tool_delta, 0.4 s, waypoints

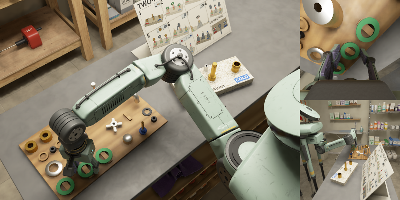R -216 909 417, 0 100 0, 98 0 -20, 57. Base. Camera 943, -1 80 60, 100 1 0

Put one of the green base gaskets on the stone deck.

R504503485500500500492 B500500500
